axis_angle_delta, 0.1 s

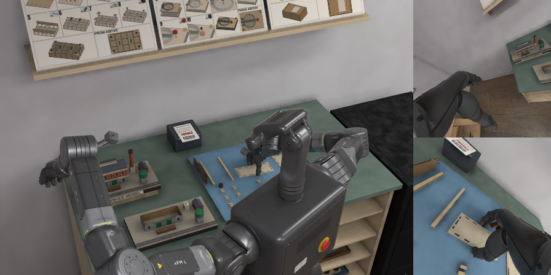R 471 -462 20, 0 0 -100, 89 -46 0, 56, tips 15 11 124, 23 82 125, 7 82 125, -10 41 66, -21 39 59. L 381 395 501, 0 0 -100, -100 0 0, 96, tips 15 12 123, 21 -106 124, 4 -106 125, -13 -107 122, -28 -104 102. Base. Camera -587 888 1454, 56 -57 -60, -71 -71 1

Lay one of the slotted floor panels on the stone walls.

right position: 0.0 0.0 -0.1; gripper: 5.4; thumb: 0.0 0.3 0.0; index: 0.0 -0.3 0.0; middle: -0.1 -0.3 0.0; ring: 0.0 0.0 0.0; little: 0.1 0.0 -0.1
left position: 0.0 0.0 0.0
base: 0.0 0.0 0.0
